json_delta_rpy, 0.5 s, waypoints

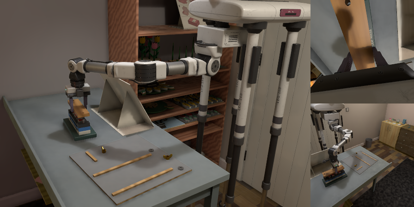R 815 -255 123, 0 -5 -100, -100 0 0, 56. Base. Camera 1135 1133 677, -45 -82 -35, -88 47 3

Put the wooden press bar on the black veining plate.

{"arm": {"position": {"x": 0.0, "y": -0.1, "z": -9.3}, "rotation": {"roll": 0.1, "pitch": -0.1, "yaw": 0.0}, "grip": 0.43}, "base": {"forward": -0.1, "left": 0.1, "turn_left": 0.0}}
